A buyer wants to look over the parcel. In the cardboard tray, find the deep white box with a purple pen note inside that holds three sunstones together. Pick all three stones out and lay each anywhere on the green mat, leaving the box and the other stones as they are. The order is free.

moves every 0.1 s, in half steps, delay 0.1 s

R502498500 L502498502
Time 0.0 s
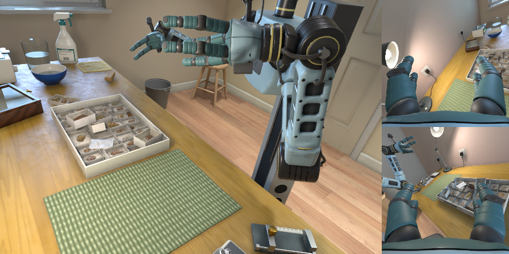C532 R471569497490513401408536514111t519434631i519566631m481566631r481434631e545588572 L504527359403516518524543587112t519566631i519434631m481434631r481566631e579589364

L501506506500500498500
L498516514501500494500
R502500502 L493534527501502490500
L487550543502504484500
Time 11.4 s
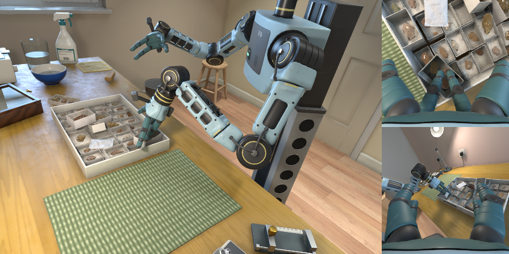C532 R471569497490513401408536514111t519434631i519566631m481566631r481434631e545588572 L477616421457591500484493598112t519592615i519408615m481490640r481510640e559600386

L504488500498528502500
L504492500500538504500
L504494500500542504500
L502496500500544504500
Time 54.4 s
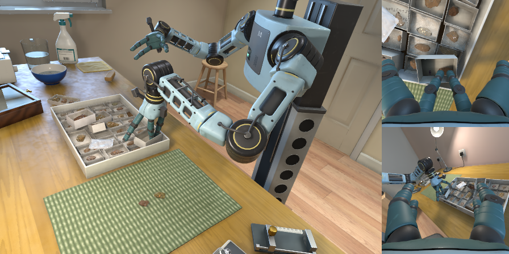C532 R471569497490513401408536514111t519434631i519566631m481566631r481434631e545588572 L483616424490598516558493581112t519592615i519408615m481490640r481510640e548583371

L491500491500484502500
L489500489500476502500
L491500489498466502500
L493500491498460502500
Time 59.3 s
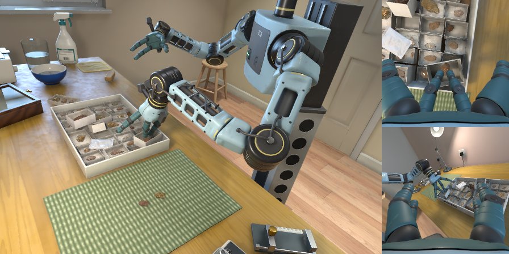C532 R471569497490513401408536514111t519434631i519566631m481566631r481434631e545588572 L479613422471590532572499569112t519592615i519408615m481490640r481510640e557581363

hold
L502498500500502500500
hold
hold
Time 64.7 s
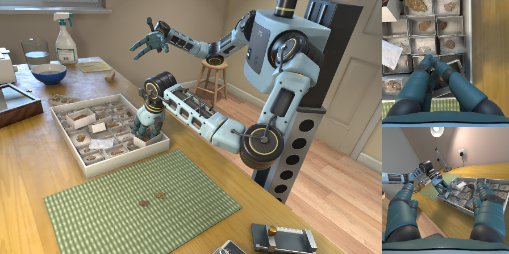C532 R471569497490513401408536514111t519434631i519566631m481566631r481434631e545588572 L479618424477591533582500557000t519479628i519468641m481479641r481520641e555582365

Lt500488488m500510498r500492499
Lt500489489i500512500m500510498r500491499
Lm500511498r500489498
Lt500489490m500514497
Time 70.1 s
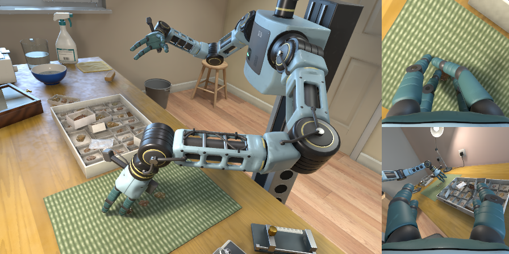C532 R471569497490513401408536514111t519434631i519566631m481566631r481434631e545588572 L475623354462591514533500594002t519484624i519466640m481484640r481518641e573568351

Lt500505502m500497500
Lt500504502i500498500r500503500
Lt500504502i500498500m500498500r500501500
Lt500504502m500499500r500501500
Lt500504502m500499500r500501500
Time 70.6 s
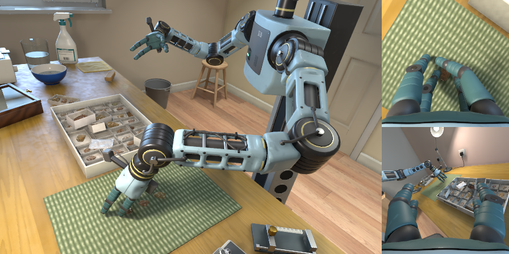C532 R471569497490513401408536514111t519434631i519566631m481566631r481434631e545588572 L475623354462591514533500594012t519491628i519462640m481481640r481521641e573568351

Lt500504502i500499500
Lm500499500
Lt500503502r500501500
Lt500503502i500499500m500499500
Lt500508504i500498499m500498500r500502500
L502492500t500509504m500498500r500502500
L504480500t500509504i500498499m500498500r500502500
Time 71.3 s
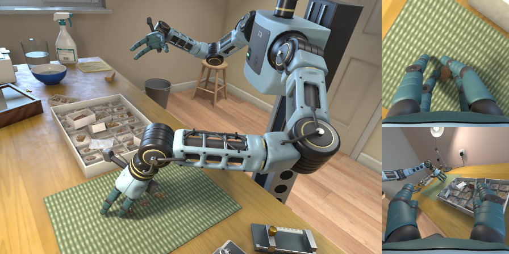C532 R471569497490513401408536514111t519434631i519566631m481566631r481434631e545588572 L475623354462591514533500594023t519500632i519460640m481479640r481523641e573568351

L506468501t500510503i500498499m500498500r500502500
L508458499t500510503i500498499m500498500r500502500
L512456499500498502500t500510503i500498499m500498500r500502500
L516458500500496502500t500510502i500497499m500498500r500502500
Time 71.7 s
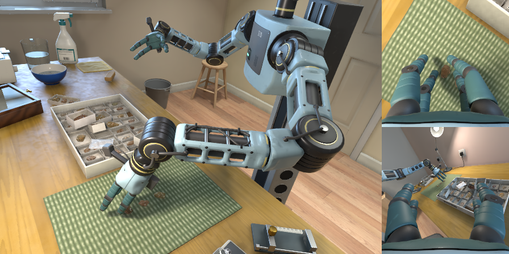C532 R471569497490513401408536514111t519434631i519566631m481566631r481434631e545588572 L476618353461591514533500594037t519512637i519458639m481477640r481525641e574566350

L527452497501492506500t500510502i500496499m500498500r500502500
L536442498503490510500t500510501i500495499m500498500r500502500e550446482
L548424501504488515500t500510501i500495499m500497500r500502500e569484494
L560408501506486517500t500510501i500494499r500502500
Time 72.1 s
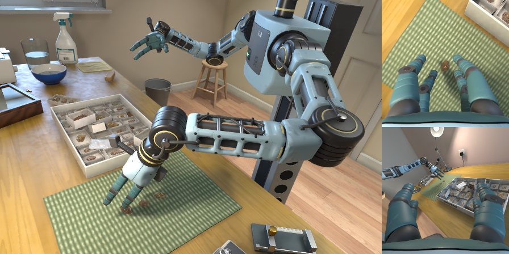C532 R471569497490513401408536514111t519434631i519566631m481566631r481434631e545588572 L480610353457590513529500596053t519523639i519454638m481475640r481527641e579559347

L567402494504484519500t500510500i500495499m500497500r500502500
L568404488504482519500t500509500i500495499m500497500r500502500
L560420487502484514500t500507499i500496499r500502500
L547438491503486512500t500507499i500496499m500497500r500502500
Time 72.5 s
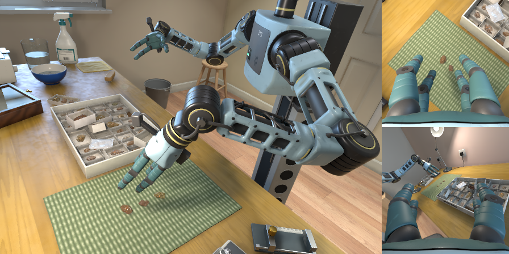C532 R471569497490513401408536514111t519434631i519566631m481566631r481434631e545588572 L489595352447584511521500598070t519535639i519449637m481472640r481529641e591567350

L533458494t500507499i500496499r500502500
L520476498t500508499i500496499m500497500r500502500
Lt500508499r500502500
Lt500508499i500497499m500498500r500502500
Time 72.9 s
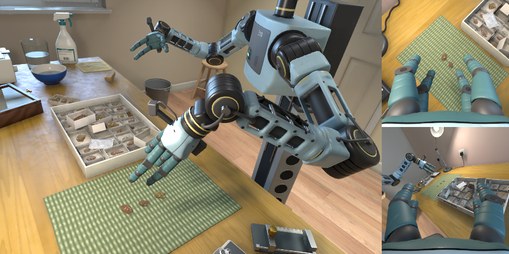C532 R471569497490513401408536514111t519434631i519566631m481566631r481434631e545588572 L494589351443582509516500599082t519543638i519445635m481469640r481531641e596572353

Lt500507498i500497499m500498500r500502500
Lt500506498m500498500r500502500
Lt500505498i500497499m500498500r500502500
Lt500507498i500497499m500498500r500502500
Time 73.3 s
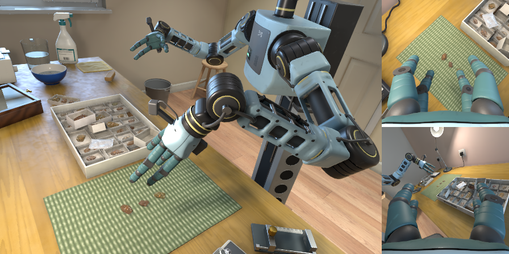C532 R471569497490513401408536514111t519434631i519566631m481566631r481434631e545588572 L494589351443582509516500599093t519552636i519442635m481467640r481533641e596572353

Lt500508498m500498500r500502500
Lt500508498i500498499m500498500r500502500
Lt500506498i500498499m500498500r500502500
Lt500505498i500498499m500498500r500502500
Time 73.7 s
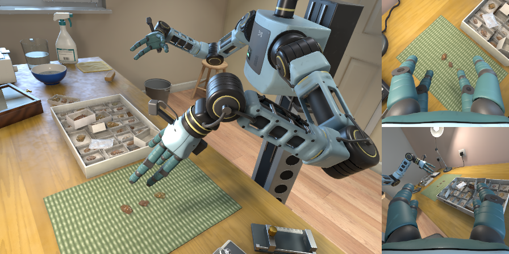C532 R471569497490513401408536514111t519434631i519566631m481566631r481434631e545588572 L494589351444582509516500599105t519560634i519439634m481466640r481534641e596572353

Lt500504498i500497499m500498500r500502500
Lt500504498i500497499m500498500r500502500
Li500497499m500498500r500502500
Li500498499m500498500r500502500
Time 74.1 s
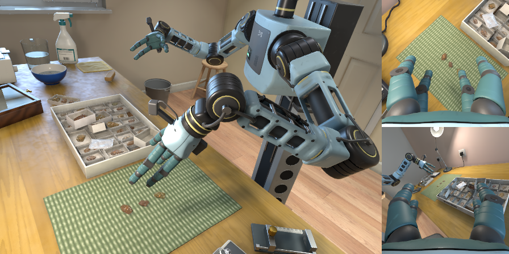C532 R471569497490513401408536514111t519434631i519566631m481566631r481434631e545588572 L494589351444582509516500599111t519565632i519437633m481464640r481537641e596572353

Li500498499m500498500r500502500
Li500498499m500498500r500502500
Lm500498500r500502500
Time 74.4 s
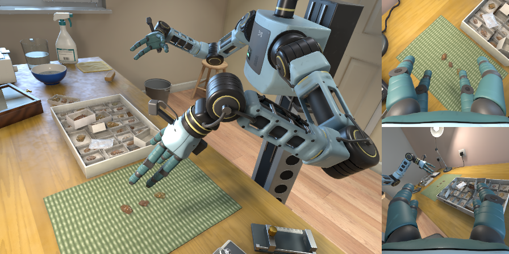C532 R471569497490513401408536514111t519434631i519566631m481566631r481434631e545588572 L494589351444582509516500599112t519566631i519435632m481462640r481539641e596572353

Lm500498500r500502500
Lm500498500r500502500
Lm500498500r500502500
Lm500498500r500502500
Lm500498500r500502500
Lm500498500r500502500
Lm500498500r500502500
Lm500498500r500502500
Lm500498500r500502500
Lm500498500r500502500
Lm500498500r500502500
Lm500498500r500502500
Lm500498500r500502500
Lm500498499r500502500
Lr500502499
Lm500498499r500502499
Lm500498499r500502499
Lr500502499
done
